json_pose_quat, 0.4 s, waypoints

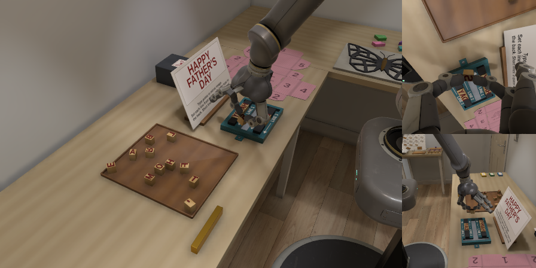R 480 -123 84, 19 -11 -98, 84 -49 22, 16, tips 0 -22 158, 30 106 171, 0 18 160, -30 114 166. Camera 294 713 697, 28 -73 -63, -93 -36 0
{"arm": {"position": [0.480, -0.123, 0.084], "rotation": [0.095, 0.862, 0.496, 0.055], "gripper": 0.016, "thumb": [0.000, -0.022, 0.158], "index": [0.030, 0.106, 0.171], "middle": [0.000, 0.018, 0.160], "ring": [-0.030, 0.114, 0.166]}}

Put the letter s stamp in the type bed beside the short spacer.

{"arm": {"position": [0.475, -0.150, 0.072], "rotation": [0.092, 0.769, 0.628, 0.077], "gripper": 0.001, "thumb": [0.000, -0.019, 0.157], "middle": [0.000, 0.013, 0.158], "ring": [-0.030, 0.115, 0.165]}}
